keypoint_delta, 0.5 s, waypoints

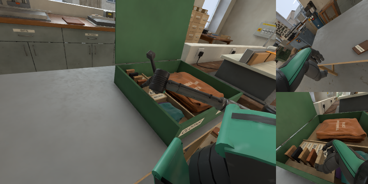R 108 315 531, -40 71 58, 83 2 56, 32, tips 16 14 125, 16 78 125, 6 45 63, -10 43 56, -22 41 51. L -507 243 -324, -12 99 6, 85 13 -51, 35, tips 15 -22 124, 21 -72 125, 4 -71 125, -13 -72 122, -28 -74 109. Base. Head -52 26. Camera 1214, 11 56 82, 98 -19 0

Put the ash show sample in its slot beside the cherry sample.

R500504500495500497505500503t500496500i500504500r500500500l500500500 L500500500504501498496499502t500500500i500500500m500501500r500500500l500500500 B500500500
